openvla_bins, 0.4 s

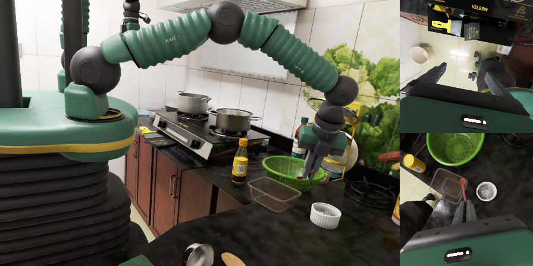R 310 117 782, -6 82 57, 96 20 -18, 6. L -314 -342 1238, -9 96 26, 48 27 -84, 110. Base. Camera 450, 9 -96 -26

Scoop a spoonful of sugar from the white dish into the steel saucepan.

143 155 99 103 175 147 8 128 128 128 128 128 128 255 128 128 128
